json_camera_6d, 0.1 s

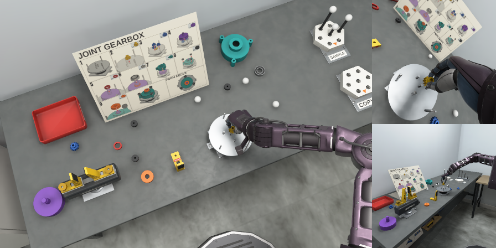R 160 15 1142, 1 32 95, -53 -80 28, 8, tips 13 30 105, 20 52 105, 5 49 105, -9 36 47, -18 36 43. Base. Camera 1207, 0 -32 -95
{"arm": {"position": [0.160, 0.015, 1.142], "rotation": [-0.846, 0.506, -0.169, -0.533, -0.799, 0.277], "gripper": 0.008, "thumb": [0.013, 0.030, 0.105], "index": [0.020, 0.052, 0.105], "middle": [0.005, 0.049, 0.105], "ring": [-0.009, 0.036, 0.047], "little": [-0.018, 0.036, 0.043]}, "base": [0.000, 0.000, 0.000]}

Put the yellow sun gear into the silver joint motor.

{"arm": {"position": [0.161, 0.021, 1.156], "rotation": [-0.847, 0.505, -0.169, -0.532, -0.800, 0.277], "gripper": 0.000, "thumb": [0.014, 0.043, 0.101], "index": [0.019, 0.044, 0.103], "middle": [0.005, 0.044, 0.103], "ring": [-0.009, 0.036, 0.046], "little": [-0.018, 0.036, 0.043]}, "base": [0.000, 0.000, 0.000]}
